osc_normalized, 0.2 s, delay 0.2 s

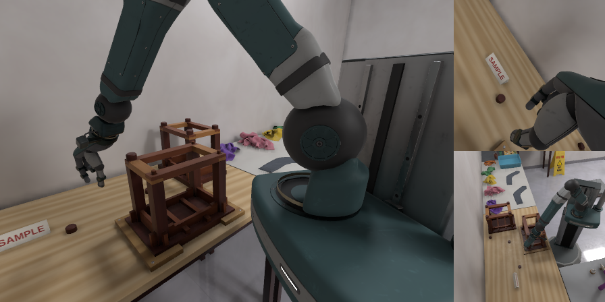R 508 -336 990, -1 -1 -100, 79 -61 0, 25, tips 15 19 125, 15 75 125, 6 44 74. Base. Camera 272 280 1267, -21 -92 -33, -97 23 0

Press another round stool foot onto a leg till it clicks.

[0.171, -0.092, -0.194, -0.004, 0.003, 0.011, 0.48, 0.000, 0.000, 0.000, 0.000, 0.000, 0.000, 0.000, 0.000, 0.000, 0.000, 0.000, 0.000]
